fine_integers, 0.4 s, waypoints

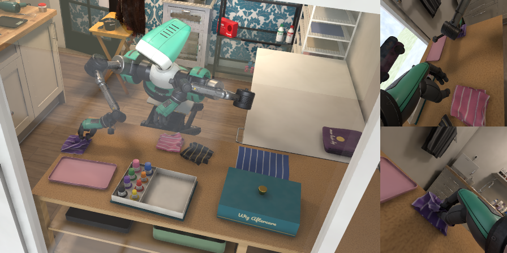R 656 -174 835, 20 -39 -90, 42 -80 44, 0, tips 17 40 125, 24 52 126, 7 47 125, -10 43 56, -22 42 51. L 486 175 945, -1 0 -100, -80 60 0, 17, tips 15 -31 124, 24 -63 125, 7 -62 125, -10 -41 66, -21 -39 59. Base. Camera 1789 809 1993, -76 -29 -59, -40 91 7
65639,-17423,83485,26206,6490,1409,0,1741,3982,12499,2378,5162,12599,724,4716,12535,-1005,4320,5583,-2191,4173,5089,48618,17468,94504,14073,-27991,4,1655,1518,-3101,12430,2382,-6265,12545,665,-6247,12516,-983,-4071,6589,-2137,-3884,5934,0,0,0

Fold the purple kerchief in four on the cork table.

65628,-17003,83650,26212,6484,1399,0,1541,4281,12302,2378,5362,12499,624,5317,12436,-1005,4220,5983,-2191,4073,5389,48624,17466,94498,14072,-27991,3,1634,1537,-3078,12444,2405,-6304,12497,667,-6245,12512,-985,-4070,6596,-2087,-3901,5912,0,0,-1
